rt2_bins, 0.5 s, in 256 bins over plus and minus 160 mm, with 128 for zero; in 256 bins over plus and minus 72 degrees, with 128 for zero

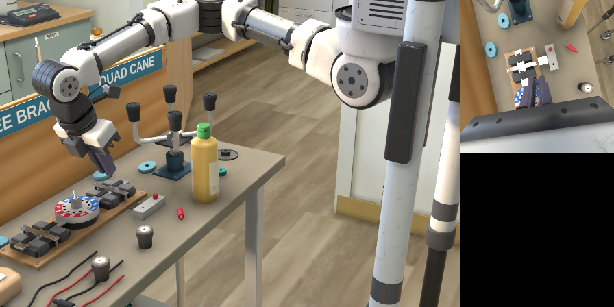R 672 227 115, 2 -43 -90, -100 -6 1, 9. Base. Camera -150 992 641, 52 -75 -41, -82 -57 -1

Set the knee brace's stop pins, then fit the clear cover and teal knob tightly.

0 152 148 100 128 127 108 254 128 128 128
